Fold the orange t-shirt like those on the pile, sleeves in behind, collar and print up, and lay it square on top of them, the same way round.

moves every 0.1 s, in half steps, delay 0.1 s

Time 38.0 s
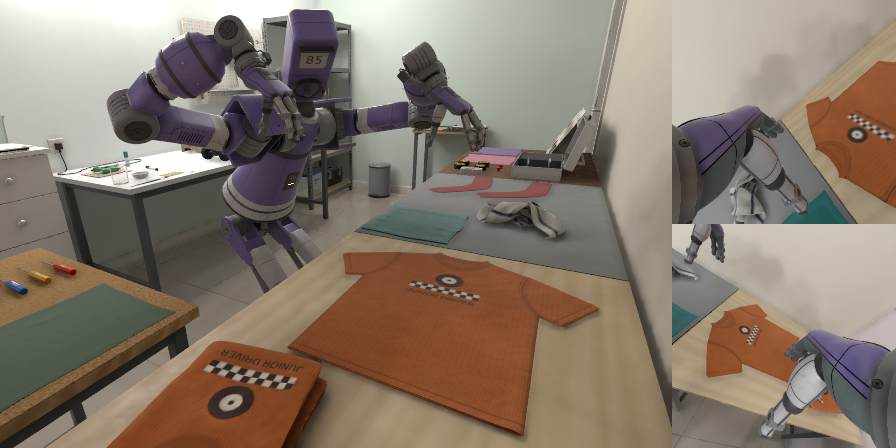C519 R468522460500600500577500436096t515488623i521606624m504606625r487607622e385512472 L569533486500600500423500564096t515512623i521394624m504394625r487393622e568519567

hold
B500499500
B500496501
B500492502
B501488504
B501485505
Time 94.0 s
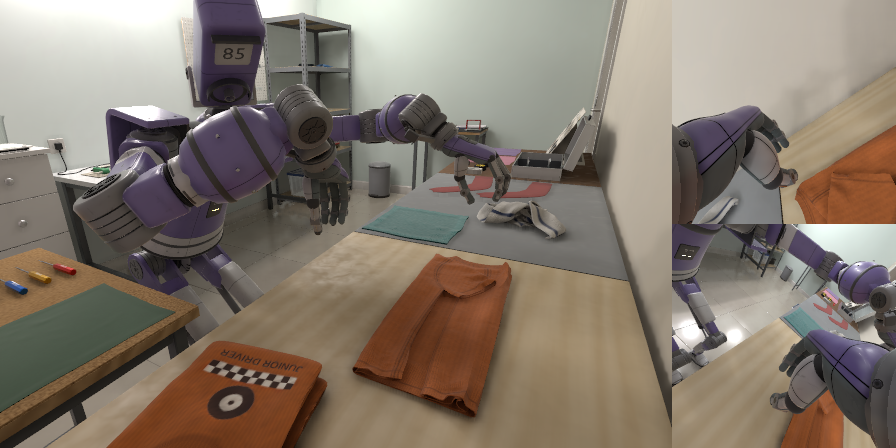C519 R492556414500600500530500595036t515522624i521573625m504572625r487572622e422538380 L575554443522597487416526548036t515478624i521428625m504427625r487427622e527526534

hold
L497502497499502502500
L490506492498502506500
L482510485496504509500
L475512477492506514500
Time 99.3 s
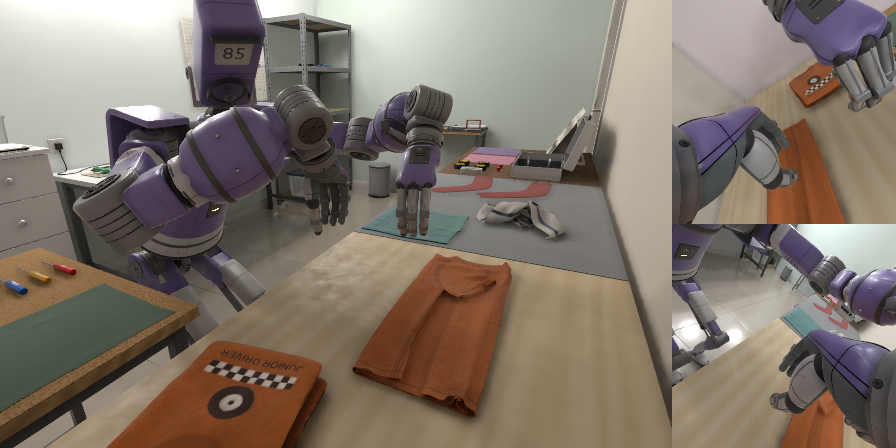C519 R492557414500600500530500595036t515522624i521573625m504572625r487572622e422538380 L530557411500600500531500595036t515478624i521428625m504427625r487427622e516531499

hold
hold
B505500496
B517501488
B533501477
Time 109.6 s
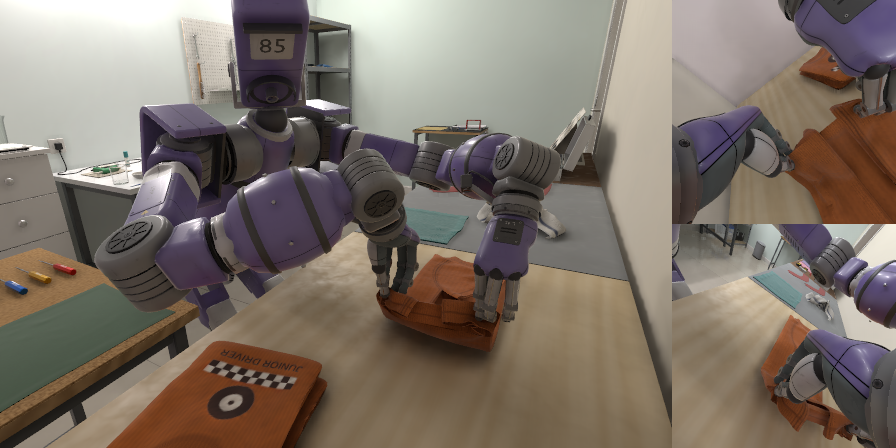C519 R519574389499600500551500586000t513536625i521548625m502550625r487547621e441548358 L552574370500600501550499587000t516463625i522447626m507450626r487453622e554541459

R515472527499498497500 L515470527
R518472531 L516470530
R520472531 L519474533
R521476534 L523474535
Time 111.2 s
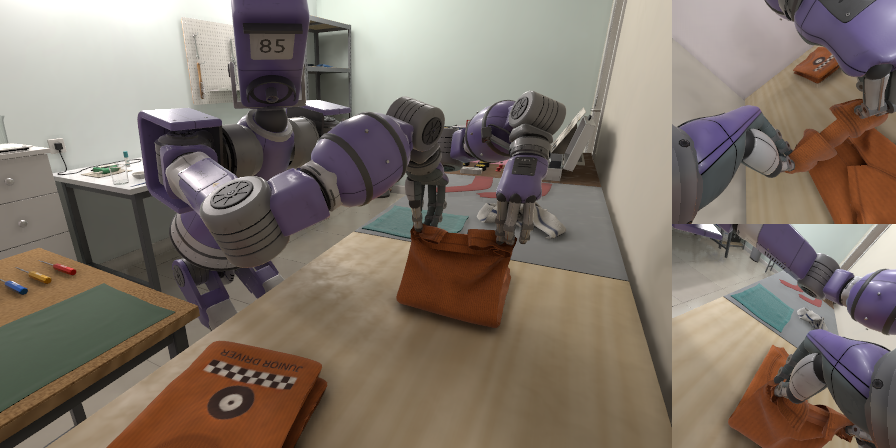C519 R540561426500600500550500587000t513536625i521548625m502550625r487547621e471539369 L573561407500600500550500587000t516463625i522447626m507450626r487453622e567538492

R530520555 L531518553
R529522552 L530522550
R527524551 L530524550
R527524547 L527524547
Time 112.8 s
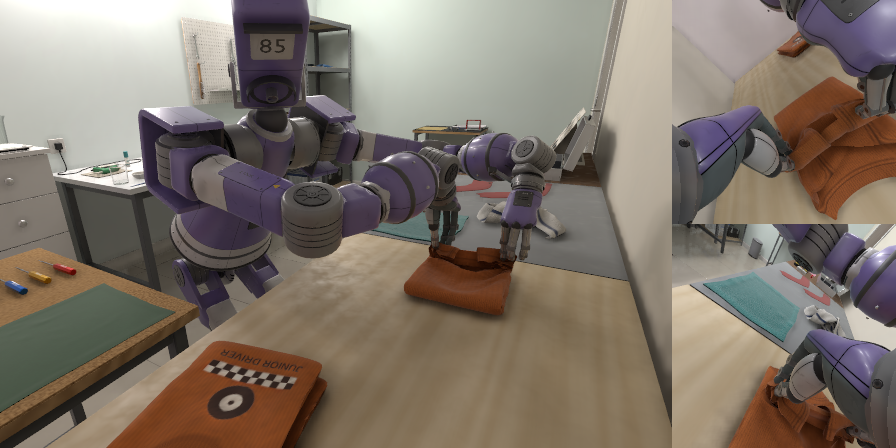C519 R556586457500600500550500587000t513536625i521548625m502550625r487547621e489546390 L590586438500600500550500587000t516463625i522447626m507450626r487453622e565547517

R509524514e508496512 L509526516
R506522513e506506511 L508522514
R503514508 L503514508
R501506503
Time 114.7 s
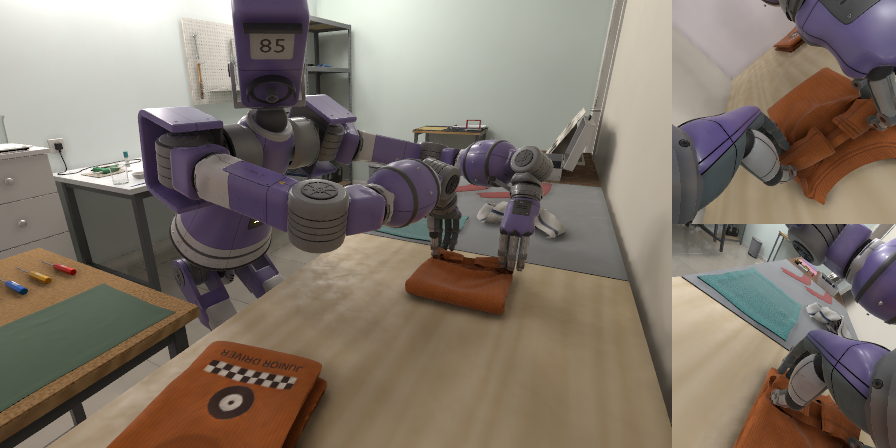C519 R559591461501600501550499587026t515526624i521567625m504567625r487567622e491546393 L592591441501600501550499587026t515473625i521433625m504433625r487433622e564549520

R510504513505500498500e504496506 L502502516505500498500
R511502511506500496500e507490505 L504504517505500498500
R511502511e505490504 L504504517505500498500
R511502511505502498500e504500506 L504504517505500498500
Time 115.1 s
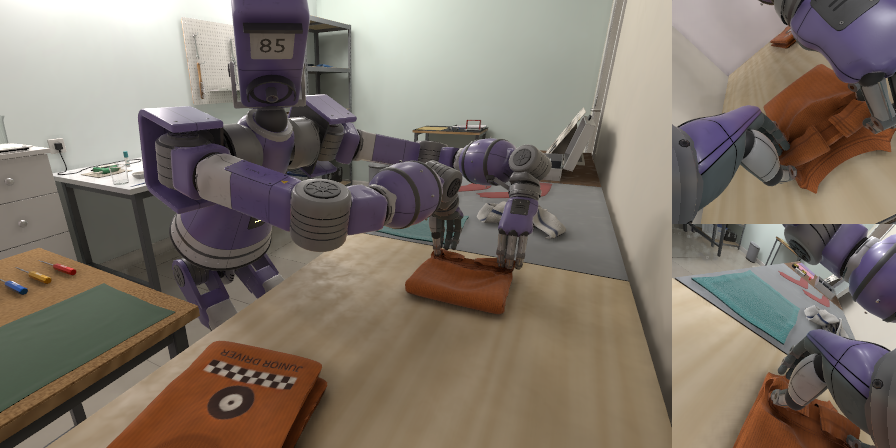C519 R561592464503600504550495587026t515526624i521567625m504567625r487567622e492545394 L593592445503600505550495587026t515473624i521433625m504433625r487433622e564548522

R510502513505502498500 L505502515503500497500
R510502513505500498500 L505502515503500497500
R512504513503500497500 L504502517
R512504513503500497500 L506504517503500499500
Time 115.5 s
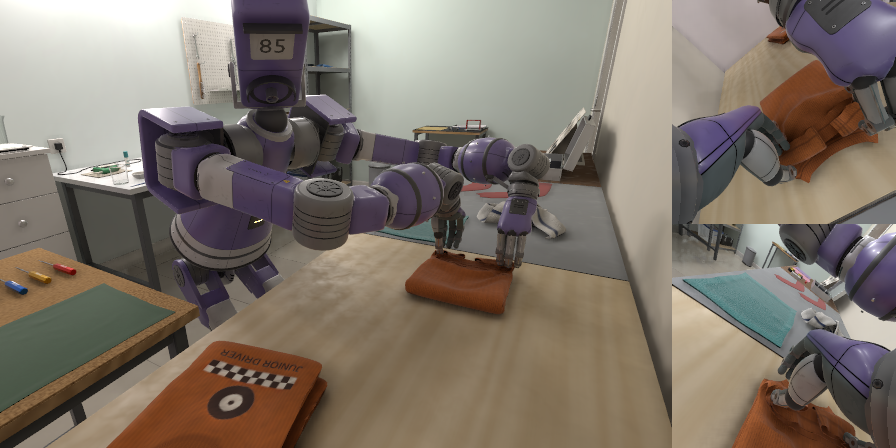C519 R563592466504600508550491586026t515526624i521567625m504567625r487567622e493547396 L594592449505600507550491586026t515473624i521433625m504433625r487433622e564548523

R511504515503500497500 L506504517503500499500
R511504515505500498500 L506504517505500498500
R511504515505500498500 L506504517
R509502514503500497500 L508502518503500499500
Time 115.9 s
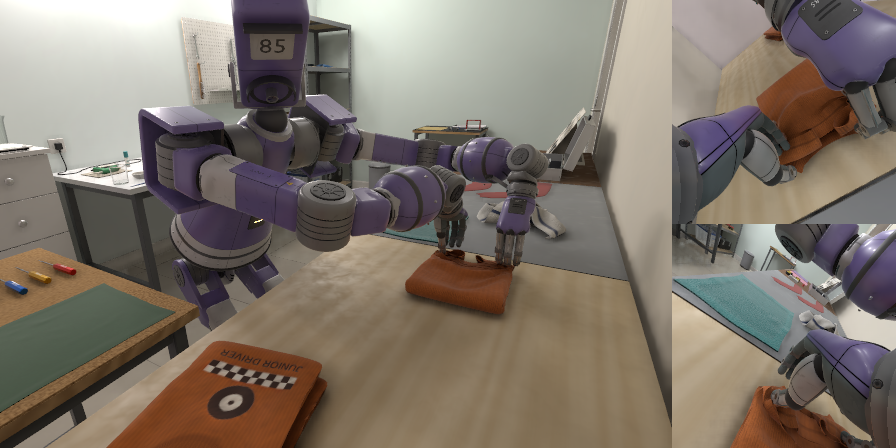C519 R566593470506599511550488586026t515526624i521567625m504567625r487567622e494549399 L595593452506599510550489586026t515473624i521433625m504433625r487433622e563547525

R509502514503500497500 L508502518503500499500
R509500516503500497500 L506502517503500499500
R509500516 L507502516503500499500
R511500515503500499500 L507500516
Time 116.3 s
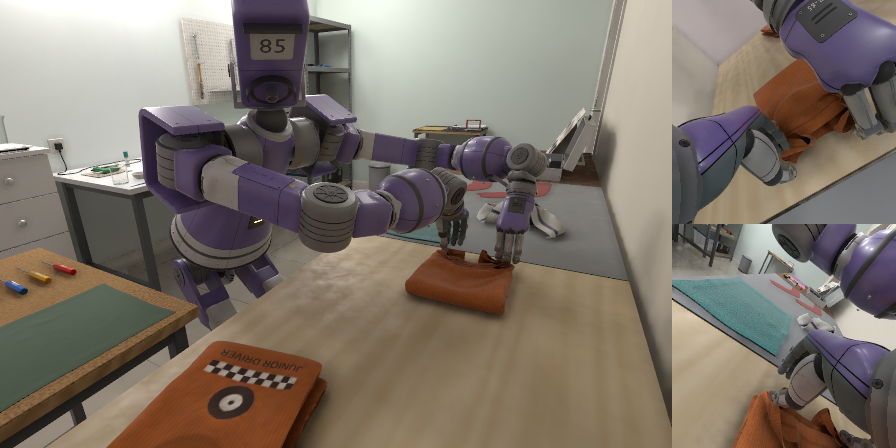C519 R567593472507599513550485586026t515526624i521567625m504567625r487567622e494550401 L596593456507599511549487586026t515473624i521433625m504433625r487433622e563547526

R511500515 L507500516
R509500514503500499500 L507500516
R508500514 L507498516
R506498513 L508498514
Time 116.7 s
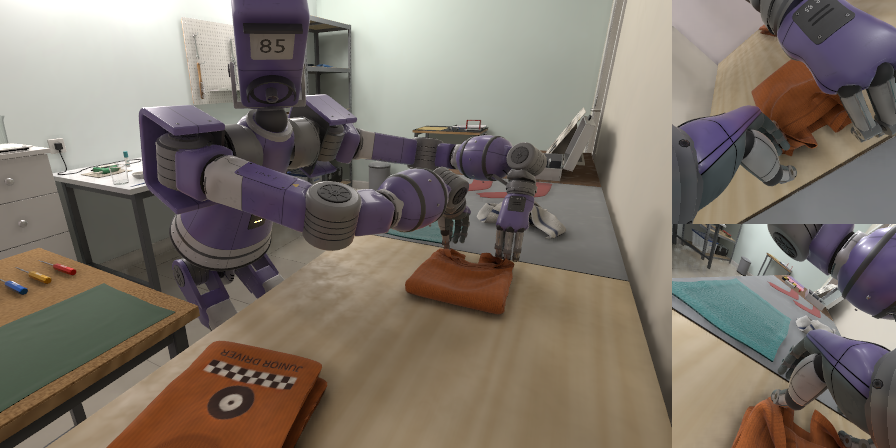C519 R570593476508599515550483585025t515526624i521567625m504567625r487567622e496550405 L598593459507599512549486586026t515473624i521433625m504433625r487433622e563546528

R506496511501500498500 L506496513
R505492509 L505492510
R504486506 L505484509497500501500
R502474505e506478500 L506472507
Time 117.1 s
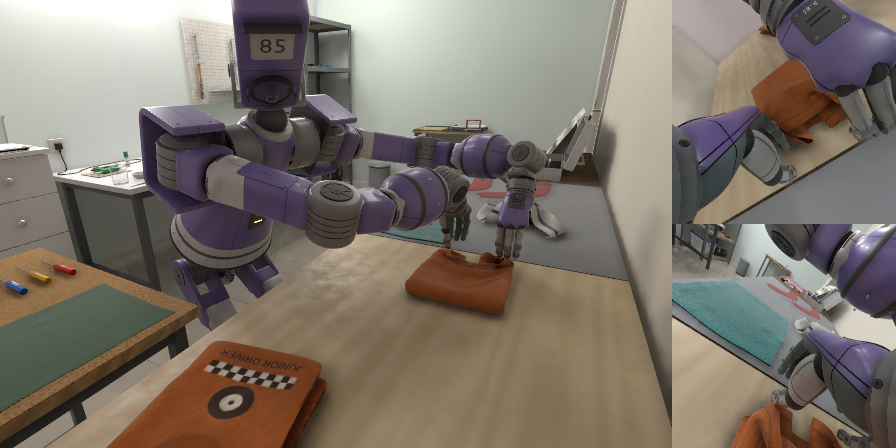C519 R571592478509599515549483585025t515526624i521567625m504567625r487567622e497550407 L599592462507599512549486586026t515473624i521433625m504433625r487433622e562546529

R501464503e508464497 L504464506497500501500
R501454503e507454494 L502456505497500501500
R501454503e506460496 L502456505497500501500
R501470503 L501470503
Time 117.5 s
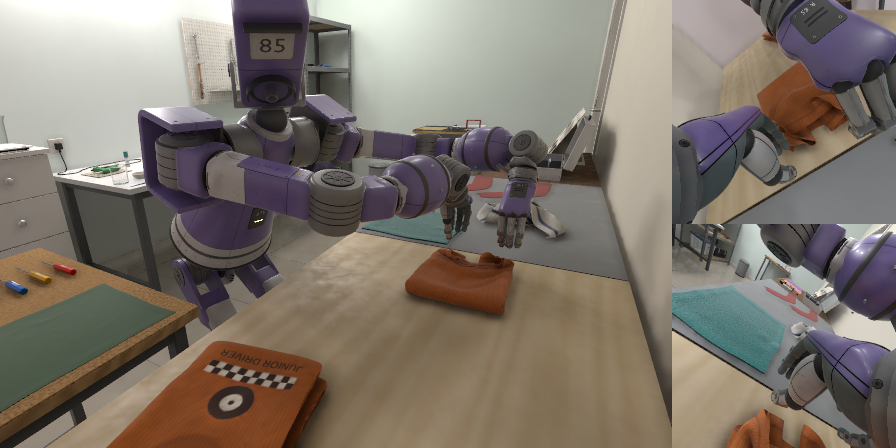C519 R571584479509598515549483585025t515526624i521567625m504567625r487567622e498541406 L600584463506599509549489586026t515473624i521433625m504433625r487433622e563543530

R500488500 L500488500499500502500
hold
hold
R489496485t500497500i500503500m500503500r500503500 L494498493503500499500t500503500i500497501m500497500r500497500
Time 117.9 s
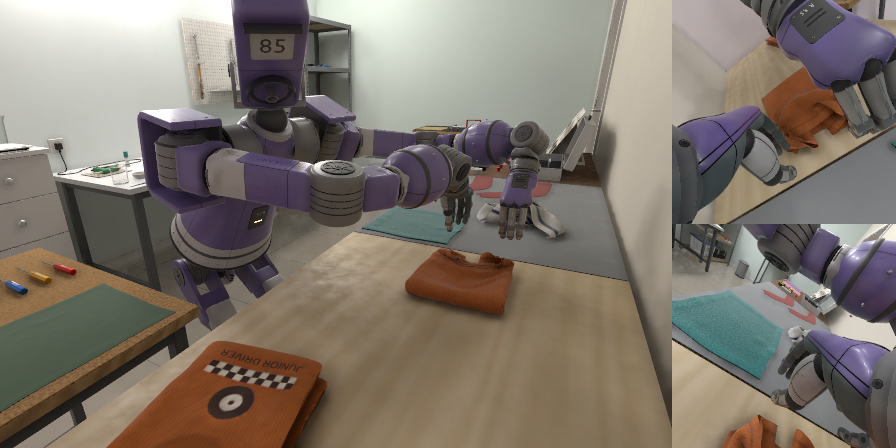C519 R571581479509599515549483585025t515526624i521567625m504567625r487567622e498540406 L600581463505599509550490586026t515473624i521433625m504433625r487433622e563543530

R476492469499500502500t500493500i500507500m500507500r500508500 L490496487503500497500t500507500i500493501m500493500r500492500
R467488457497500501500 L484494481503500497500i500494500
R464486454497500503500i500504500 L482492480505500498500m500496500
R460486448 L478492479506502496500
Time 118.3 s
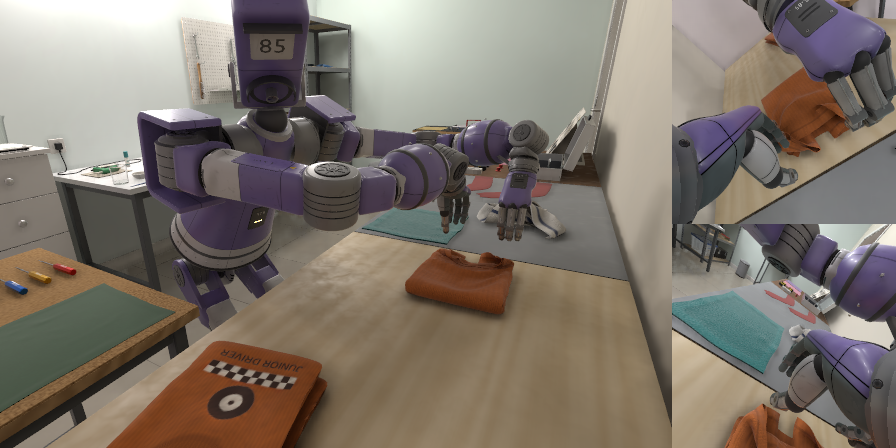C519 R566580472508599514550484585038t515520625i521573625m504574625r487575622e494539396 L597581460507599511549487586038t515480625i521427625m504427625r487426622e563543529

R456486442497500503500e466486439 L476494478508502497500t500501500e501494492
R451490438e459486439 L473496476508500497500e506492490
R450492435497500503500e457488440 L469498475508500497500
R449496433496498505500e454494443 L465500473509500495500
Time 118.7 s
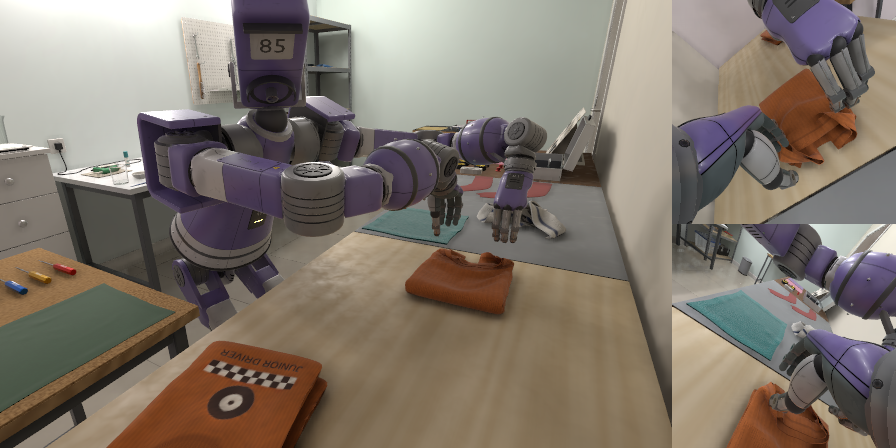C519 R558577462507599512550486586039t515520624i521574626m504574625r487575622e488537387 L593579457509598516550482585040t515480624i521426625m504426625r487425622e564542527

R450498431494498504500e450494446 L461502474509500495500
R448500430494500504500e449496450 L456506476509500495500
R447500428494500504500e442496450 L450508478509500495500
R450500431493500506500e448498458 L450510480509500495500
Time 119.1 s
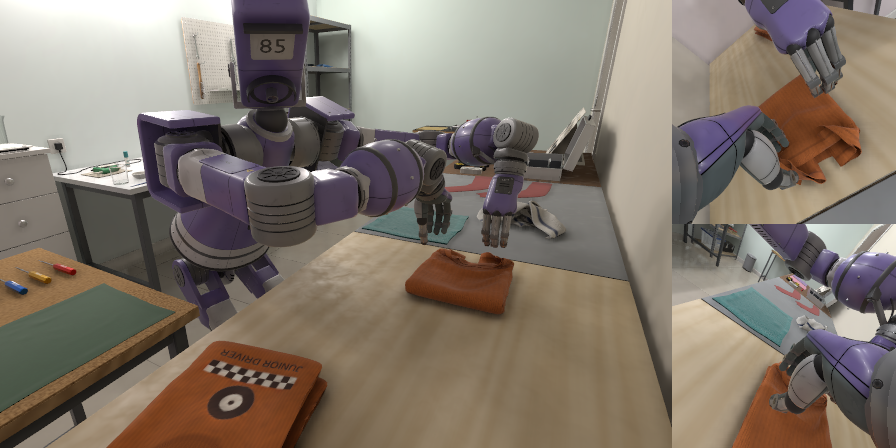C519 R546577445505600508550491586039t515520624i521574626m504574625r487575622e475536372 L584580451513596523549474583040t515481624i521426625m504426625r487425622e565542524

R455500433493500506500e450496463 L453514482509500495500
R461500442496500505500e454494469 L461516485509500495500
R468500451497500503500 L468516488508500497500
R475502460495500502500 L476520491505500498500
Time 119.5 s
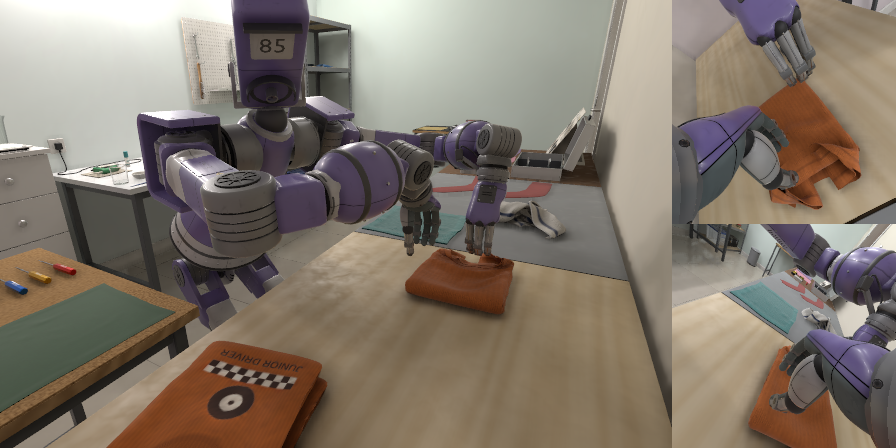C519 R538577433502600505550495586039t515520624i521574626m504574625r487575622e467536366 L576582448517595528547467582040t515481624i521426625m504426625r487425622e565543522

R479506466495500502500 L481524495505500498500
R481508471497500503500 L485526494
R484510474499500504500 L489528496503500499500
R491508479 L493526497
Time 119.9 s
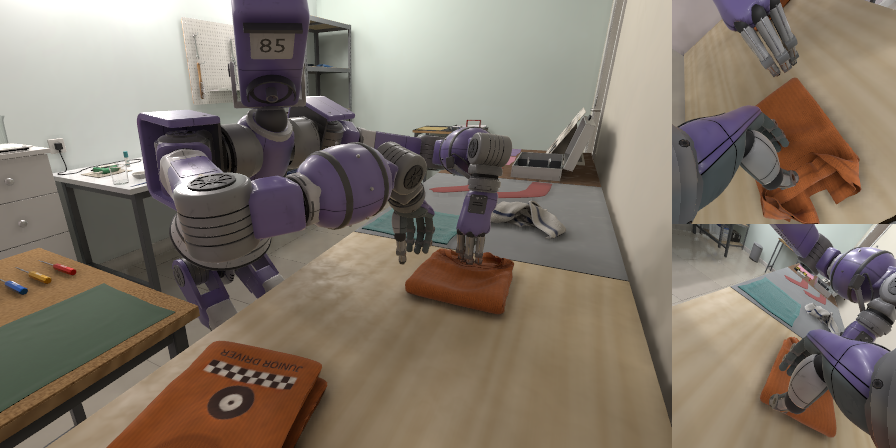C519 R533578425501600502550498586039t515520624i521574626m504574625r487575622e461536363 L572587446518593532547463580040t515481624i521426625m504426625r487425622e565545520

R495508485497500501500 L494522498
R497504492 L496514499
hold
hold
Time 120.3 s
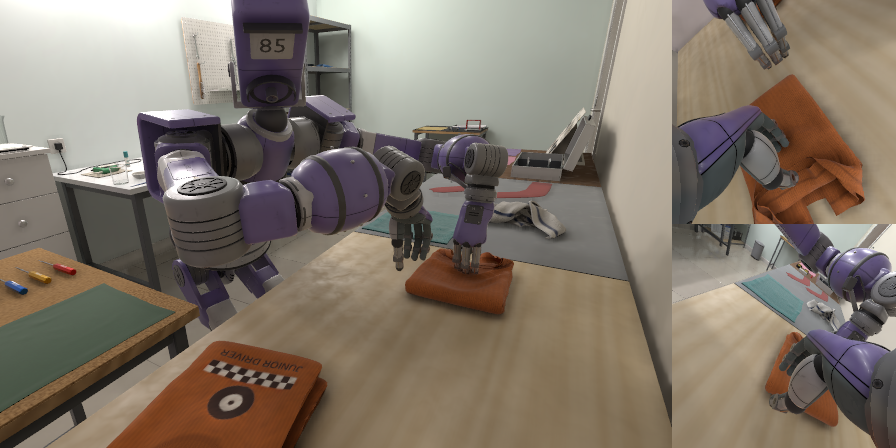C519 R531579422500600500550500586039t515520624i521574626m504574625r487575622e459536362 L570592446519593532547463580040t515481624i521426625m504426625r487425622e565546520

hold
hold
L505500509
L510502519501500498500
L512504524
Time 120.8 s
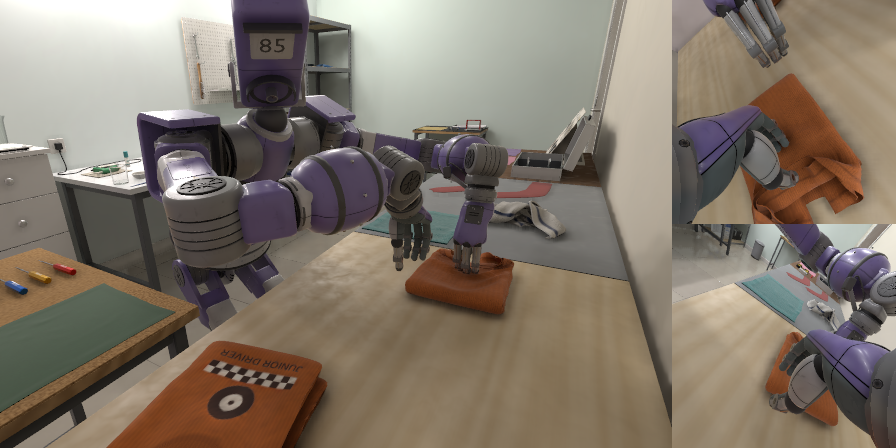C519 R531579422500600500550500586039t515520624i521574626m504574625r487575622e459536362 L571592448519593532547463580040t515481624i521426625m504426625r487425622e565546522

L512502524
L513502522
L512502524502500501500
L512504524
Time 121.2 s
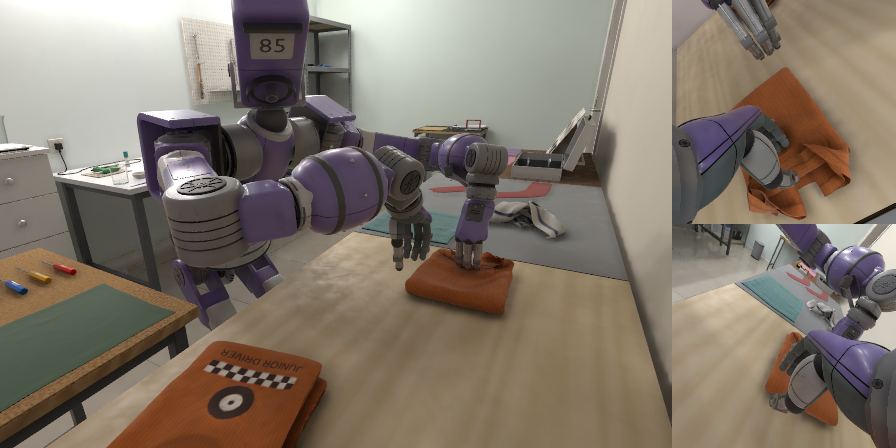C519 R531579422500600500550500586039t515520624i521574626m504574625r487575622e459536362 L574592452519593533546462580040t515481624i521426625m504426625r487425622e564545526

L512502524
L514502525
L514502525
L514502525
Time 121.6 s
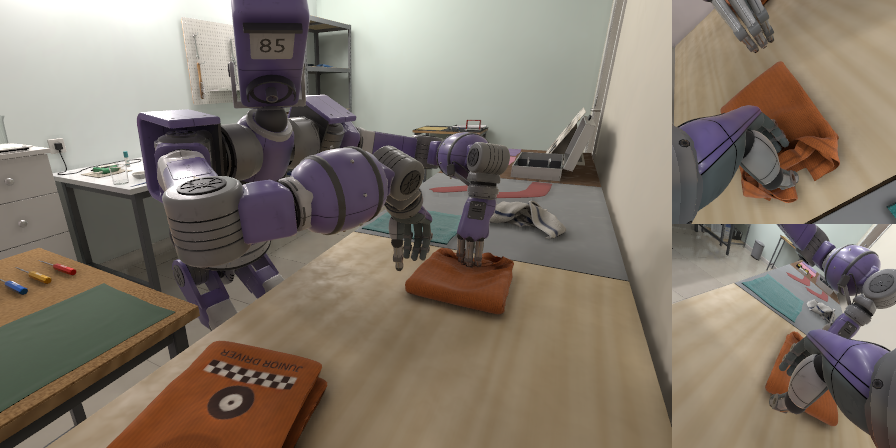C519 R531579422500600500550500586039t515520624i521574626m504574625r487575622e459536362 L576593458519592533546462580040t515481624i521426625m504426625r487425622e562545530

L514502525
L512502524
L512502524
L513500522
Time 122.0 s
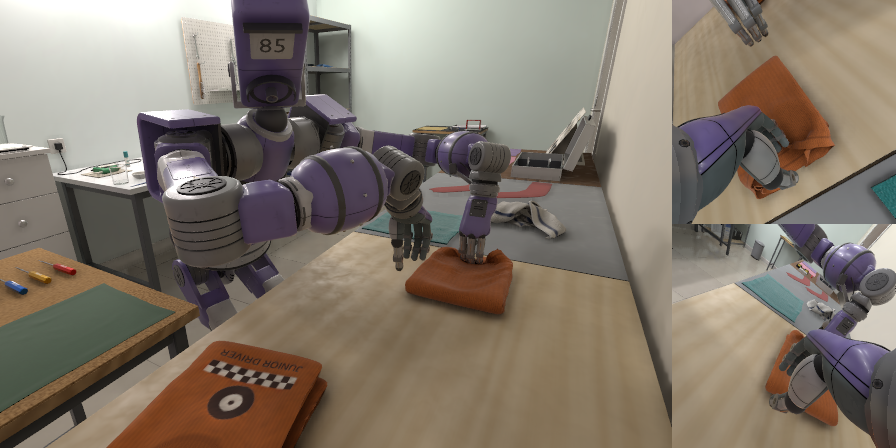C519 R531579422500600500550500586039t515520624i521574626m504574625r487575622e459536362 L579593463519592533547462580040t515481624i521426625m504426625r487425622e561543534

L515500523
L514502525
L514502525
L512500524
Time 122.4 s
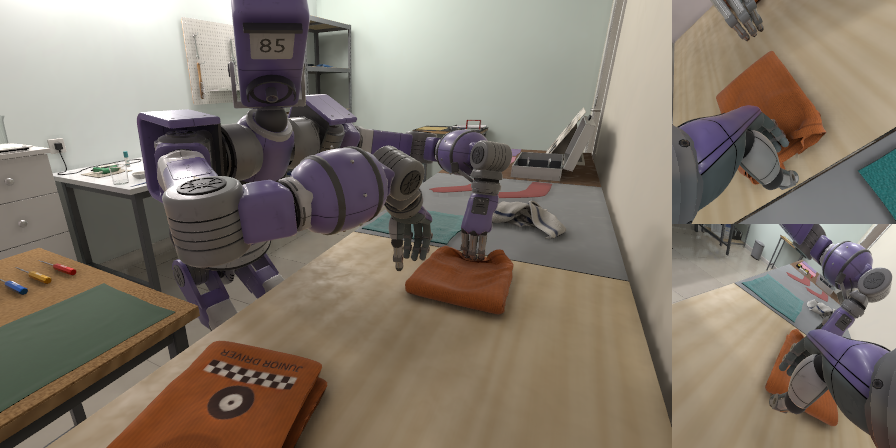C519 R531579422500600500550500586039t515520624i521574626m504574625r487575622e459536362 L582593468519592533546462580040t515481624i521426625m504426625r487425622e560542537

L513500522
L512500520
L511500515
L509494510497500501500
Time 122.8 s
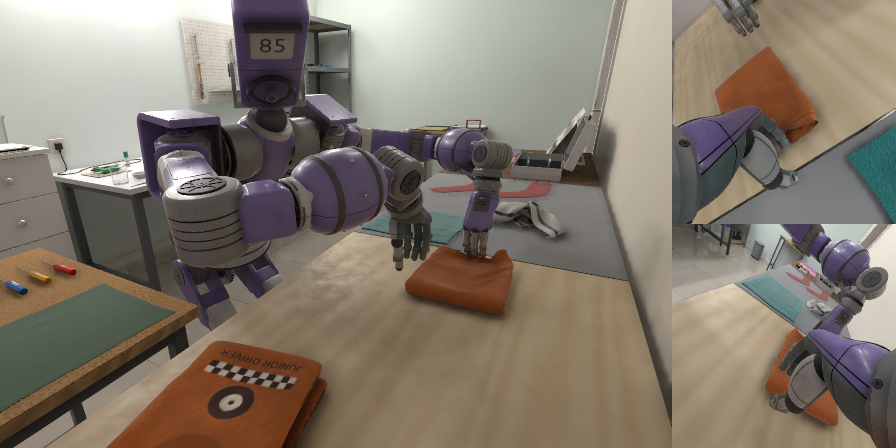C519 R531579422500600500550500586039t515520624i521574626m504574625r487575622e459536362 L584593472519592533546462580040t515481624i521426625m504426625r487425622e559541540

L508488507497500503500
L509476504495500502500
L511462500495500502500
L512450498494500504500
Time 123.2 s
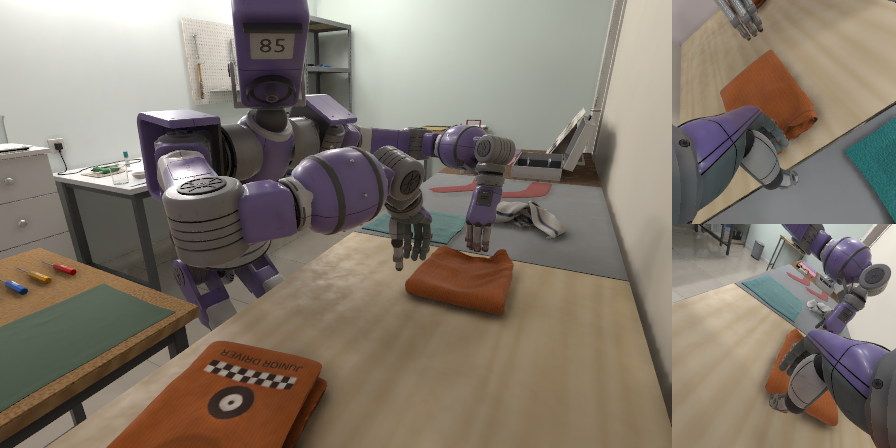C519 R531579422500600500550500586039t515520624i521574626m504574625r487575622e459536362 L586588473518594530547465581040t515481624i521426625m504426625r487425622e558540541

L510450495494500504500
L508466497
hold
hold
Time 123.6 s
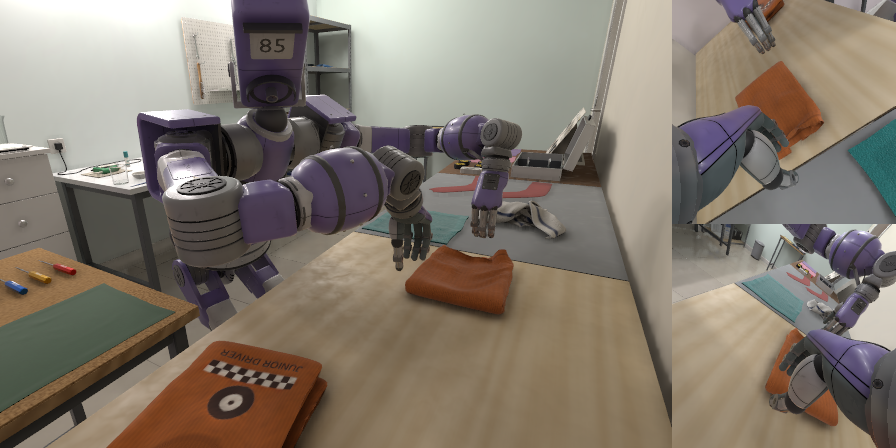C519 R531579422500600500550500586039t515520624i521574626m504574625r487575622e459536362 L588581472516595527548469582040t515481624i521426625m504426625r487425622e559539540

hold
hold
R502502501t500503500i500497500m500497500r500497500 L497496481499500502500t500497500i500502500m500503500r500504500e507494488
R502502501503500499500t500505500m500499500r500496500 L495492464497500501500t500496500m500501500e512500475
R504504501t500511498i500494499m500497499 L493488448495500502500t501488498i500506499m500503499e517504462
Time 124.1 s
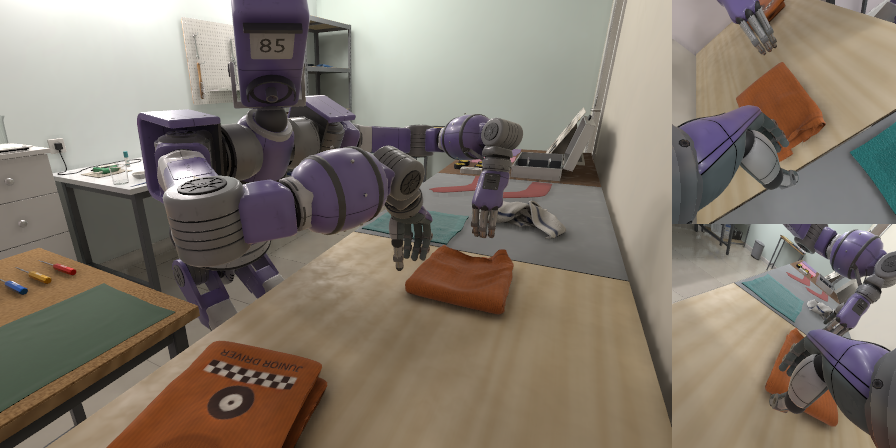C519 R531579422500600500550500586036t515521624i521572626m504573625r487574622e459536362 L587581470515595527548469582037t515479624i521427625m504427625r487427622e559539539

R504504501503500499500t500502500i500498500m500499500 L489490440495500502500t500498500i500501500m500501500
R506504502503498497500t500498500i500501500m500499500 L488490433494500504500t500493499i500504500m500504500
R506504502 L488490427494498504500t499505501i500499501m500500501
R506508502503500497500i500501500 L485492419494498504500
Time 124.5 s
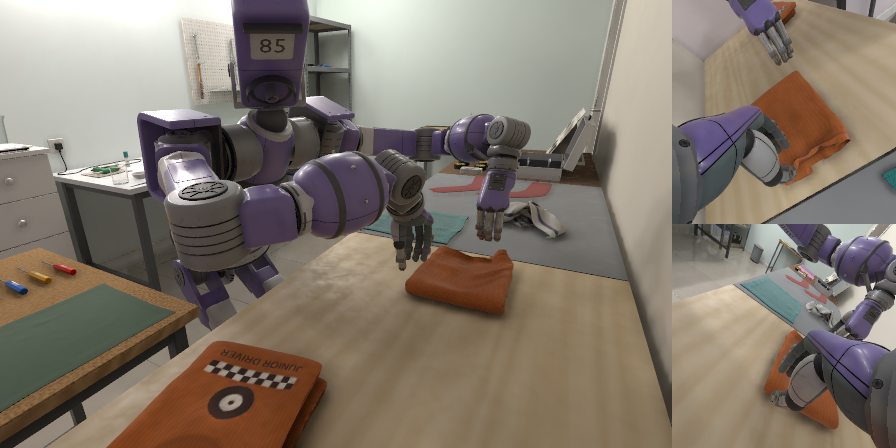C519 R533580423502600503550497587032t515524624i521571625m504571625r487571622e459538362 L585579455513597523548474584027t515472624i521431625m504430625r487429622e564541527

R506510502505500498500 L482496415492500503500m500499500
R506510502505500498500 L478500414492500503500
R507508505503500497500 L477502411492500503500
R507510505503500497500 L476506413492500503500
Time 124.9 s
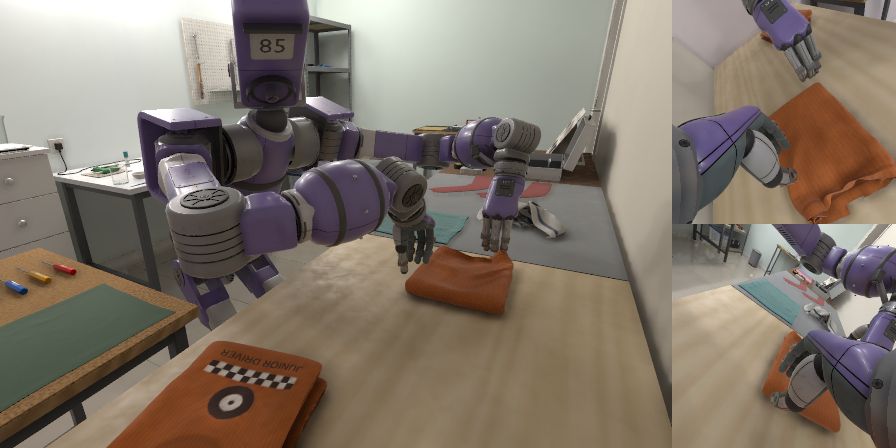C519 R534582423503600506550493587033t515523624i521571625m504571625r487571622e459540362 L581578437510598518548479585033t514477625i521430626m504429625r487429622e567543513

R507512505503500497500 L476512413
R507512503503500497500 L476518418495500502500e499510437
R507510503503500497500 L474522423493500502500e497510441
R505512504 L475524432495500502500e494512450
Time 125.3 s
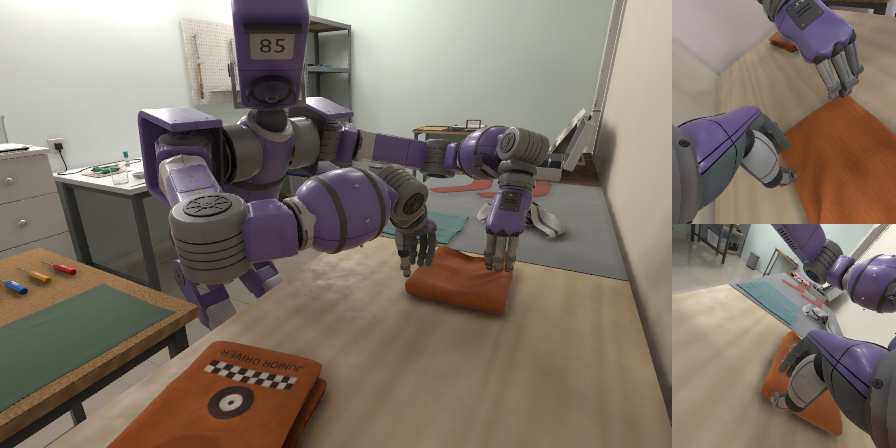C519 R535584424505600508549490586033t515523624i521571625m504571625r487571622e459542363 L576581421508599515549483586033t514477625i521430626m504429625r487429622e567545503

R504512506503500499500 L477524437495500502500e493512452
R505510504503500499500 L481522445495500502500e493510458
R504508501 L483518455
R502504501 L489512474497500501500
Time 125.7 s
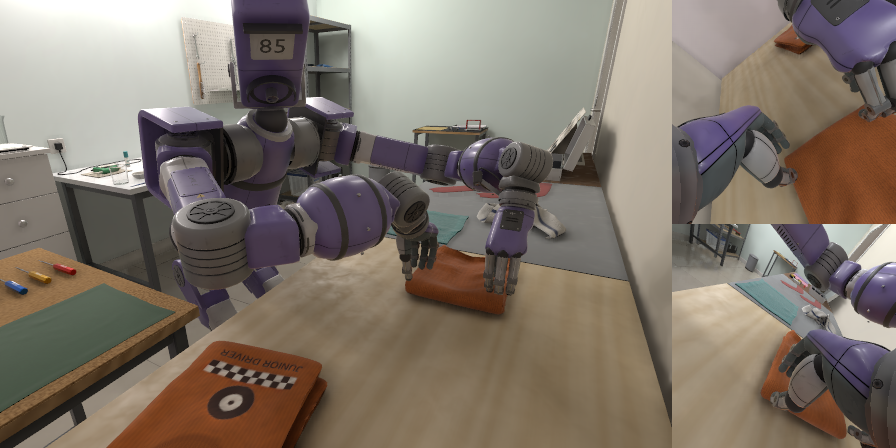C519 R536586425506599510549488586033t515523624i521571625m504571625r487571622e459544363 L572586408506599512549487586033t514477625i521430626m504429625r487429622e565548492

hold
L502500501
hold
R500502500 L500502500
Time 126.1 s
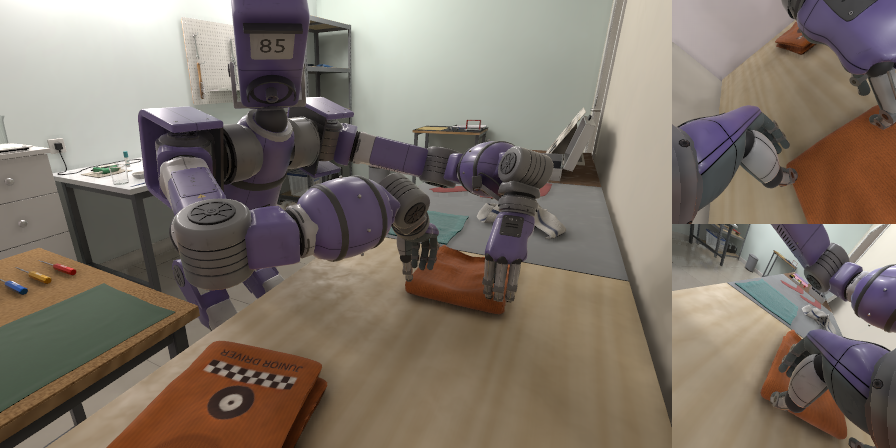C519 R537587425506599510549488586033t515523624i521571625m504571625r487571622e459545364 L571587406506599511549487586033t514477625i521430626m504429625r487429622e565548490

R502508501 L502508501
R501516503e502502501 L505516504
R503524503502500501500e501506503 L506524507
R503526503 L503528508498500499500
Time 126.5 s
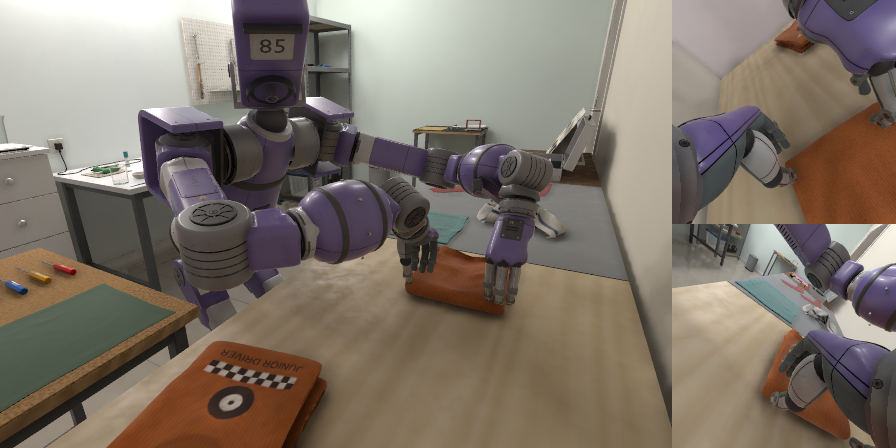C519 R537589426506599510549488586033t515523624i521571625m504571625r487571622e460545364 L572589407506599511549488586033t514477625i521430626m504429625r487429622e565549490

R503526503 L504526506
R503522503501502498500 L502522505
R501512503 L501512503
R500506500500500500500
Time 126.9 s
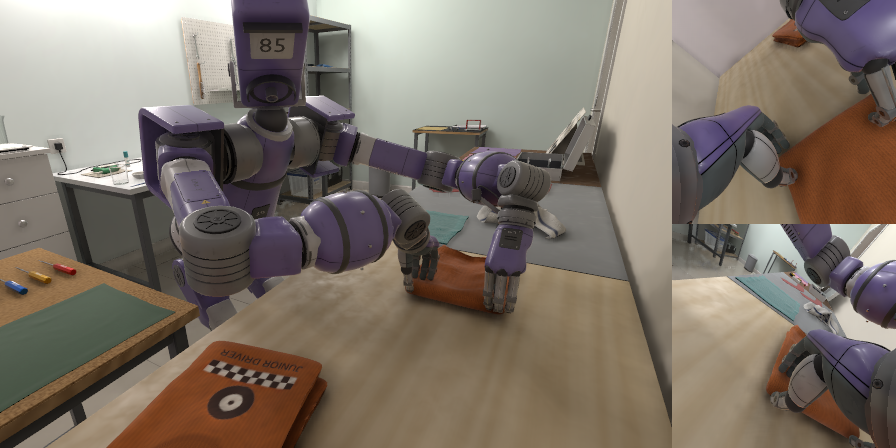C519 R537594426506599511550487586033t515523624i521571625m504571625r487571622e460548365 L572594408506599510549488586033t514477625i521430626m504429625r487429622e564552492

R500500500
hold
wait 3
R500502500 L502502501
R500504500 L502504501
